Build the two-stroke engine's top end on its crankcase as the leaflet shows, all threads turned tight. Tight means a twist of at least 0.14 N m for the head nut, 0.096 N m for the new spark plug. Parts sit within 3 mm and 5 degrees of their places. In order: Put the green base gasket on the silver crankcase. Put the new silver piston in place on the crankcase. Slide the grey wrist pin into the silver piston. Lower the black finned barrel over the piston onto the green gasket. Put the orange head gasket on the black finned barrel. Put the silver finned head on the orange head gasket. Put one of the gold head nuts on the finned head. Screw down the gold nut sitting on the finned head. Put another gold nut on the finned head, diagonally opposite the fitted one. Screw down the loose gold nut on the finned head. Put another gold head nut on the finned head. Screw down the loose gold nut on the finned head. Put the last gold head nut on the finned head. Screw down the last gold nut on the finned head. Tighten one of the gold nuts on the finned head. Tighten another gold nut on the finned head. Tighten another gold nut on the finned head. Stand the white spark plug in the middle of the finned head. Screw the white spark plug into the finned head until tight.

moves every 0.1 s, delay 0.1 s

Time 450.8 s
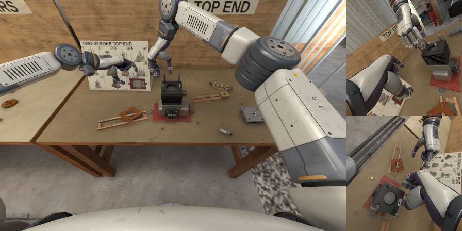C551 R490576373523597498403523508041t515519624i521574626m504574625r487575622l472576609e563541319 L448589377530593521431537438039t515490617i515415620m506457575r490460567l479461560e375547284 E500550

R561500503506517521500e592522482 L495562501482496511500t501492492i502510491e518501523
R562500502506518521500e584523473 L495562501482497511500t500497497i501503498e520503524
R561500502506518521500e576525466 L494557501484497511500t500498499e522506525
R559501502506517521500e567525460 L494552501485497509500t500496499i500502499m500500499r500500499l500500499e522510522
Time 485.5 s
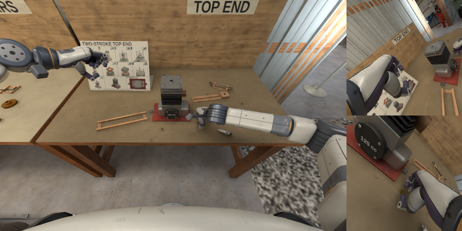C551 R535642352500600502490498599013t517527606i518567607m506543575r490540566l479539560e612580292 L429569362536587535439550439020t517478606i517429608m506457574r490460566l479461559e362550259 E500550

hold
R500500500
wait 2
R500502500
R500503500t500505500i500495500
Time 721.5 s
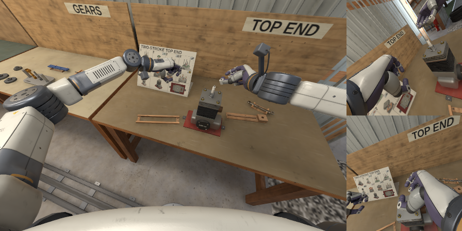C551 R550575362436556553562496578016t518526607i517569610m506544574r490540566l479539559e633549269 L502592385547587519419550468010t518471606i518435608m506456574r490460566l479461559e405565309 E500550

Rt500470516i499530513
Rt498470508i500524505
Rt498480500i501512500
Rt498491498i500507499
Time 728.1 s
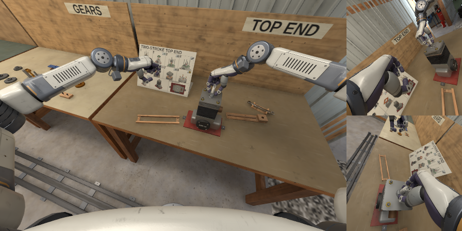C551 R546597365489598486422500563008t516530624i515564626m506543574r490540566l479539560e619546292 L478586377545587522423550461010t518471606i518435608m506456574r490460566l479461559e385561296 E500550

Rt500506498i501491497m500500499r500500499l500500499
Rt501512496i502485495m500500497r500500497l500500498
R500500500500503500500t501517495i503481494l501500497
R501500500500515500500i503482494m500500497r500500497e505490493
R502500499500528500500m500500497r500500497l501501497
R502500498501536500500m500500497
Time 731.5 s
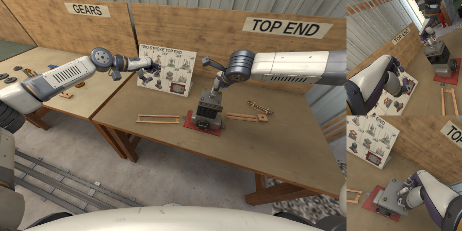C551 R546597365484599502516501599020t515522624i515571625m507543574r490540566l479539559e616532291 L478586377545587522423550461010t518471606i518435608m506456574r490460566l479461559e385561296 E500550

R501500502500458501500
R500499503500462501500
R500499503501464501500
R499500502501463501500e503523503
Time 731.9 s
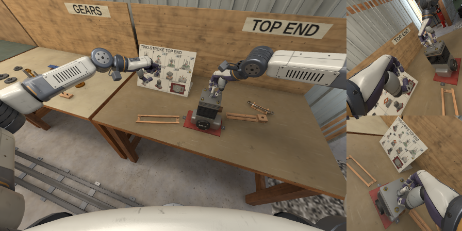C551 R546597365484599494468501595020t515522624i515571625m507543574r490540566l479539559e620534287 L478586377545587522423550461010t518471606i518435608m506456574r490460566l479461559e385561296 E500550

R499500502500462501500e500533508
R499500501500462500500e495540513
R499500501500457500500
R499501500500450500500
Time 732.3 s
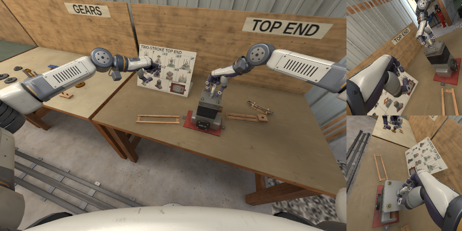C551 R546597365490598485419501558020t515522624i515571625m507543574r490540566l479539559e618549293 L478586377545587522422550461010t518471606i518435608m506456574r490460566l479461559e385561296 E500550

R497500501500445500500
R496500500500445500500t500504500i500497500
R497500500500462501500t500505500i500496500
R499500500500483500500t500505500i500496500
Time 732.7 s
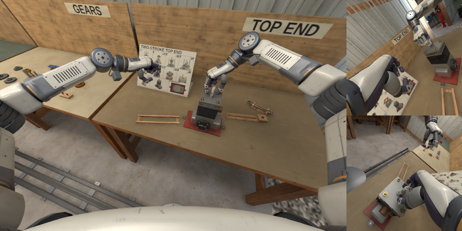C551 R546597365500598482400500497017t515524624i516569625m507543574r490540566l479539559e606553303 L478586377545587522423550461010t518471606i518435608m506456574r490460566l479461559e385561296 E500550

R502500499501496499500t500505500i500496500
R502499499t500505500i500496500
Rt500504500i500496500
Rt500504500i499500500
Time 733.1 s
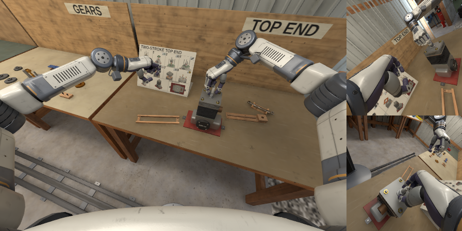C551 R546597365502599483401500489009t515530625i515565626m507543574r490540566l479539559e602554306 L478586377545587522422550461010t518471606i518435608m506456574r490460566l479461559e385561296 E500550

Rt500505500
Rt500503499i500496499
Rt500509497i501489497m500500498r500500498l500500499
Rt501515495i503483495m500500497r500500497l500500497
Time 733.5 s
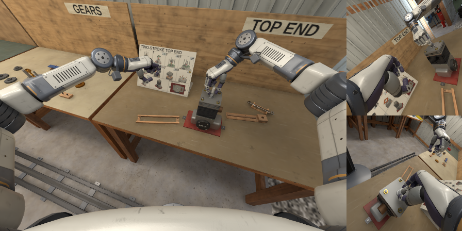C551 R546597365502599483401500490007t516532624i515565625m507543574r490540565l479539559e602553306 L478586377545587522423550461010t518471606i518435608m506456574r490460566l479461559e385561296 E500550

Rt501516494i503482494m500500497
Rt501516494m500500497r500500497l501500497
Rm500500497r500500497
Rm500500497l500501498
Rm500500497r500500497l500500498
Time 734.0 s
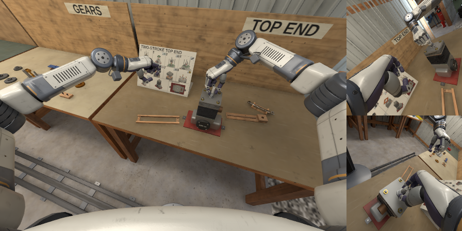C551 R546597365502599483401500489006t516533624i515563625m507544570r491540561l479540556e602553306 L478586377545587522423550461010t518471606i518435608m506456574r490460566l479461559e385561296 E500550

hold
Rm500500497r499501497l500501498
hold
R500500500500501500500m500500497l500501498
R501500500500518500500
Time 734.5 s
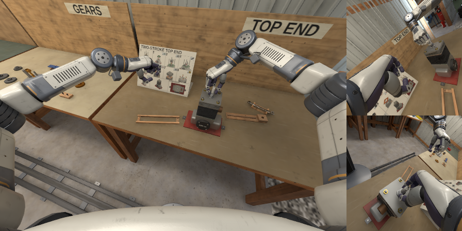C551 R546597365502599483401500490006t516533624i515563625m507544565r490541557l478541552e602554306 L478586377545587522423550461010t518471606i518435608m506456574r490460566l479461559e385561296 E500550

R502500501500539500500t502516495m499501498r500501499l500501499e535496474
R503500500500552500500
R503500500500554500500e536484466
R502500500500551501500r500502499
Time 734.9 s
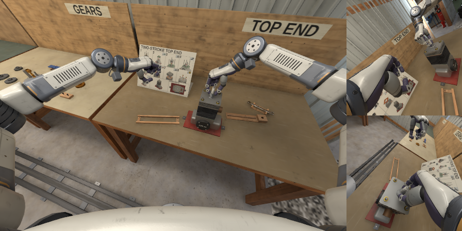C551 R546598365492599485414501550006t516533624i515563625m506545563r490542556l478542551e616551295 L478586377545587522423550461010t518471606i518435608m506456574r490460566l479461559e385561296 E500550

R502500500501546501500
R501500499501542500500e512482484
R501500499500540500500
R501500500499539500500e499481498
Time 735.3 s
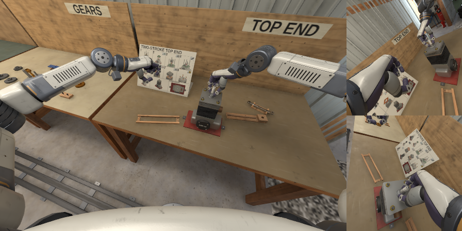C551 R546597365485599492452500588006t516532624i515563625m506545563r490543556l478542551e622545288 L478586377545587522423550461010t518471606i518435608m506456574r490460566l479461559e385561296 E500550

R501501500499540500500
R501500499500543500500e490487509
R501500500501546500500
R500500500500549500500e475489524
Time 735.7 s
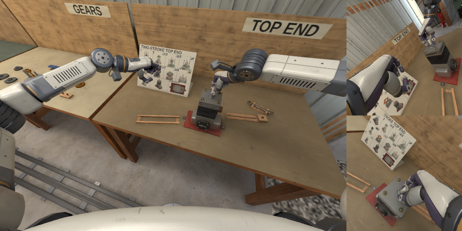C551 R547597365483598503516500599007t517532624i515562625m506545563r490543556l478542551e619538291 L478586377545587522423550461010t518471606i518435608m506456574r490460566l479461559e385561296 E500550

R500500500500553500500
R500500500500556499500e458490534
R500500500500557499500
R500500500499557499500e452499532
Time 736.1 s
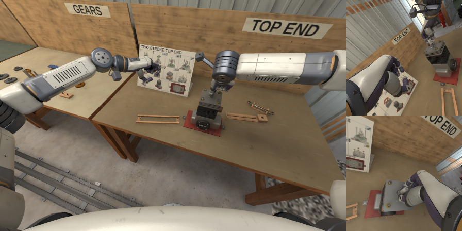C551 R546597365489598514580500560007t516531624i516561625m506545563r490543556l478542551e604535303 L478586377545587522423550461010t518471606i518435608m506456574r490460566l479461559e385561296 E500550

R500501500499557500500t501517495i502487496e451498528
R500500500499543500500t501508498i501494498e462493518
R501500501500522499500t501500500i500501500
Rt501498500i500502500
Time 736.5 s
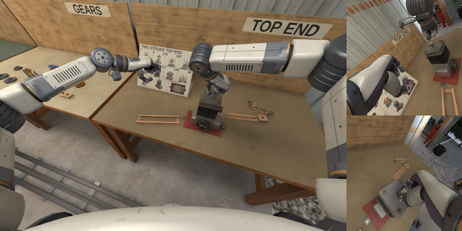C551 R546597364499598518600500508008t515530625i516562625m506545563r490543556l478542551e591534310 L478586377545587522423550461010t518471606i518435608m506456574r490460566l479461559e386561296 E500550

Rt501496500i500504500
R501501500t502493499i500507500m500500502r500498502l500499502
R500501500499500501500t501494499m500500504r500499504l500499503
Ri500504500m500500506r500497504l501498505
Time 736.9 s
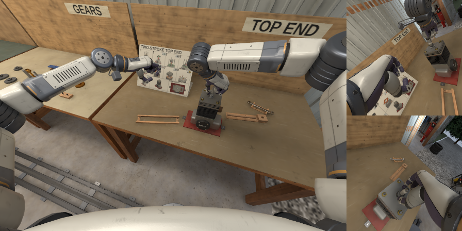C551 R547597364499598518600500506019t516523624i516568625m506544565r490542558l478541553e588533311 L478586377545587522423550461010t518471606i518435608m506456574r490460566l479461559e385561296 E500550

Rt499499500m500500506r500499506l500499503
R500500500500487500500t499501500i499501500r500499503
R501500501500465500500r500500502l500500502e526492485
R502500501500449500500m500500502r500500502
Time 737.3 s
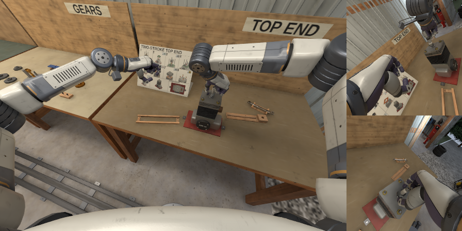C551 R547597365497598517598500518021t515522624i515570625m506544570r490540562l478540556e590533310 L478586377545587522423550461010t518471606i518435608m506456574r490460566l479461559e385561296 E500550

R503500500499444500500m500500502
R502500500500443501500m500500502r500500502l500500501e548504467
R501500501500443501500m500500502r500500502
R500500502500445501500l501500501
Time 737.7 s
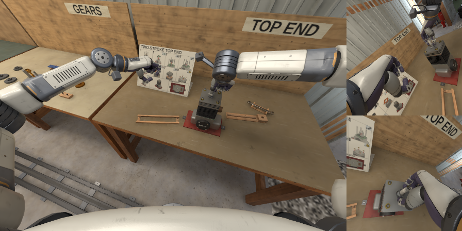C551 R547597365485599508549501587020t515522624i515571625m506544572r490540565l478540558e611533296 L478586377545587522423550461010t518471606i518435608m506456574r490460566l479461559e385561296 E500550

R500500502500449501500m500500502e528506473
R500500502501453501500
R500499502501458501500m500500501l500499501e512503487
R500500502500461501500
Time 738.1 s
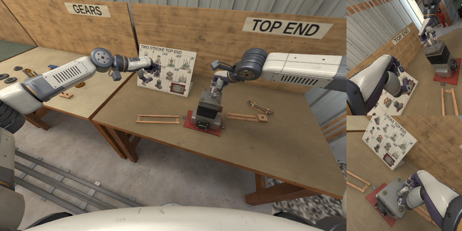C551 R546597365483599498491501600020t515522624i515571625m506544574r490540566l479540559e619535289 L478586377545587522423550461010t518471606i518435608m506456574r490460566l479461559e385561296 E500550

R500499503500463501500
R499500502501463501500e501521504
R499500502501463500500e497531510
R499501501500461500500e491538516
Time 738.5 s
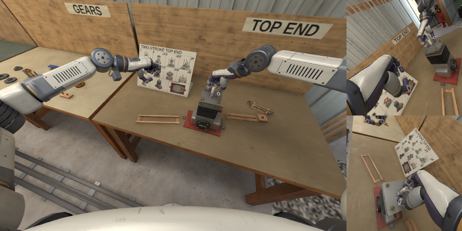C551 R546597365487599489437500578020t515522624i515571625m506544574r490540566l478539559e620543289 L478586377545587522423550461010t518471606i518435608m506456574r490460566l479461559e385561296 E500550

R499500501500454500500e482537524
R498501501500447500500
R497500501500444500500
R497500500500449501500t500504500i500496500
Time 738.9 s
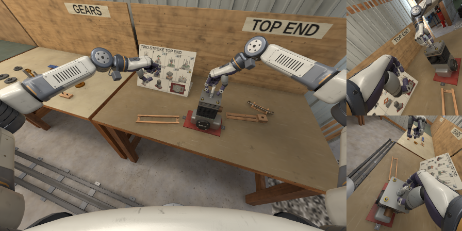C551 R546597365497598483402500519020t515522624i515571625m506544574r490540566l478539559e609554301 L478586377545587522422550461010t518471606i518435608m506456574r490460566l479461559e385561296 E500550

R498499499500467501500
hold
Rt500503500i500496500
R501500500501500499500t500503500
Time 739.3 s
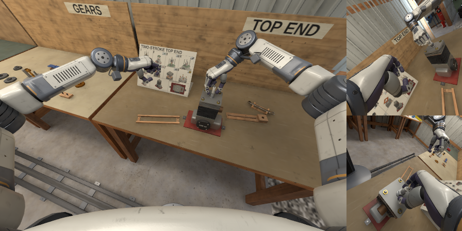C551 R546597365501598482401499490014t515526624i515567625m506544574r490540566l478539559e602555306 L478586377545587522423550461010t518471606i518435608m506456574r490460566l479461559e386561296 E500550

Ri500496500
Rt500503500i500501500
Rt500503500
Rt500503500
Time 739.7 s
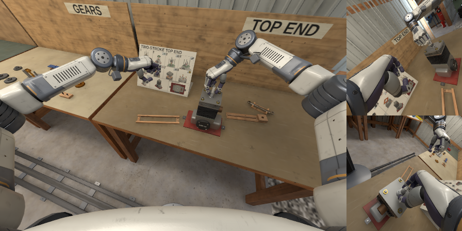C551 R546597365502599483401500489010t515530624i515566625m506544574r490540566l478539559e602555306 L478586377545587522423550461010t518471606i518435608m506456574r490460566l479461559e385561296 E500550

Rt500503500
Ri500497499
Rt501507498i501491498m500500497r500500498l500500498
Rt501512496i502486496r500500497l501500497
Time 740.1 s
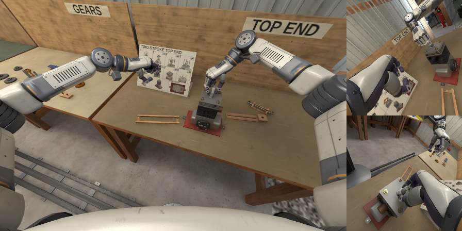C551 R546597365502599483401500490008t515532624i515565625m506544574r490540566l478539559e602555306 L478586377545587522423550461010t518471606i518435608m506456574r490460566l479461559e385561296 E500550

Rt501515495i502485496m500500497
Rt501515495m500500497r500500497l501501497
Ri502486496m500500497r500500497
Rt502515495m500500497l500500498
Rm500500497r500500497l500500498
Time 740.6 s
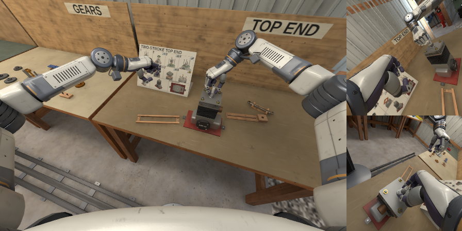C551 R546597365502599483401500490006t515533624i515563625m506544569r490540561l479540555e602555306 L478586377545587522423550461010t518471606i518435608m506456574r490460566l479461559e385561296 E500550

hold
Rm500500497r500501497l500501498
R501500500500514500500e514496491
R502500500500535500500m500500497l500501498
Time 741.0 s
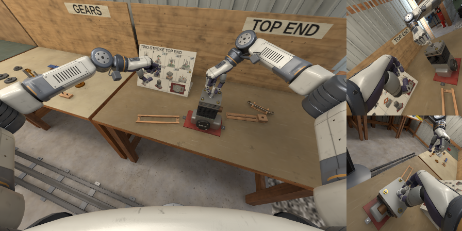C551 R546597365501599483400500496006t515532624i515563625m507544565r490541558l479541552e604555305 L478586377545587522423550461010t518471606i518435608m506456574r490460566l479461559e385561296 E500550

R503500499500550500500r499501499
R503500499500554500500e538490465 Le500499500
R502500500500552500500e531481468
R502500500500546501500m500501499r500501499l500501500
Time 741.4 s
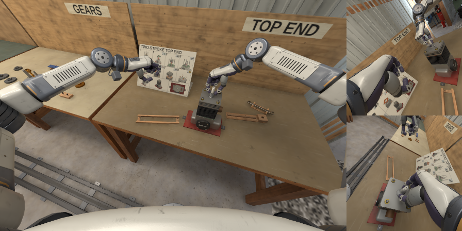C551 R546597365491599485417501556006t515533624i515563625m507544563r490541557l478541551e616553295 L478586377545587522423550461010t518471606i518435608m506456574r490460566l479461559e385561296 E500550

R501500499500541501500
R501501499500540500500
R501501499500541500500e501481496
R501501500500542500500
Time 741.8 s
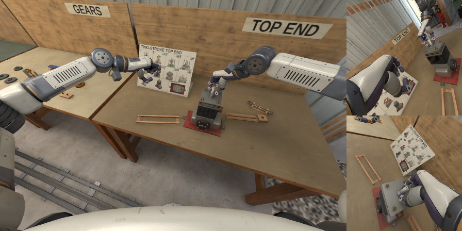C551 R546598365483598494469500595007t515533624i515563625m507545563r490542556l478542551e622544287 L478586377545587522423550461010t518471606i518435608m506456574r490460566l479461559e385561296 E500550

R500501500500543499500
R500501500500545499500e484491517
R500501500500549500500
R500501500500554500500e467491531
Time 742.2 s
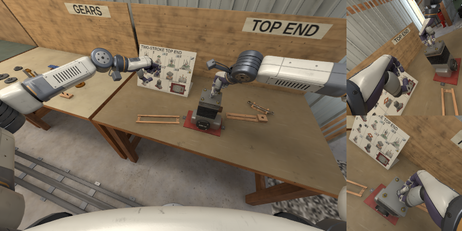C551 R546597365483598506531500595007t515532624i515563625m507545563r490542556l478542551e617540293 L478586377545587522423550461010t518471606i518435608m506456574r490460566l479461559e385561296 E500550

R500501500499556500500
R500500500499557499500e454494535
R500501500499558499500
R500501500499558499500e450492528
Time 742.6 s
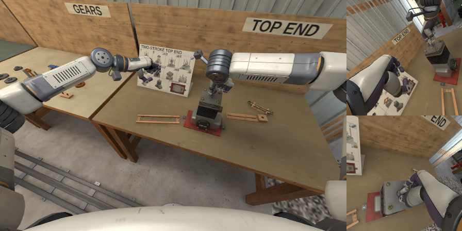C551 R546597364492598516589500545007t514531624i516561625m507545562r490542556l478542551e600538306 L478586377545587522423550461010t518471606i518435608m506456574r490460566l479461559e385561296 E500550

R500500500500545500500t501508498i501494498e459487519
R500500501500524499500t501500500i500501500
Rt501498500i500503500
Rt502497500i500504500
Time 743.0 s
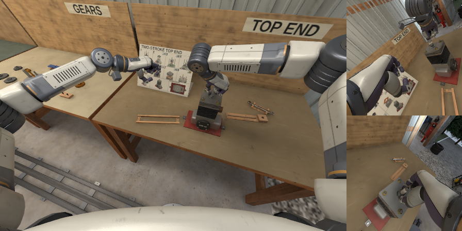C551 R546597364500598518600499506010t513529624i516563625m507545562r490542556l478542551e589535311 L478586377545587522423550461010t518471606i518435608m506456574r490460566l479461559e385561296 E500550

Rt502494500i500507500m500500502r500499502l500499501
Rt502494500m500499506r500499504l501498505
Ri500504501l500499503
Rt500499500m500500506r500499506l501499505
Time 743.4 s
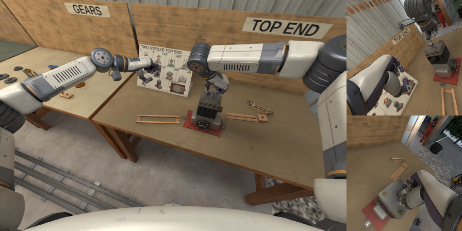C551 R546598365500598518600500505019t515523624i516569625m507544566r490541559l478540554e589535311 L478586377545587522423550461010t518471606i518435608m506456574r490460566l479461559e385561296 E500550

R501500500500488501500m500500506l500499504
R502500500500467501500r500499505e526494486
R503500500500451500500m500499503r500500502l500499502
R502500500500445500500r500500502e545497471
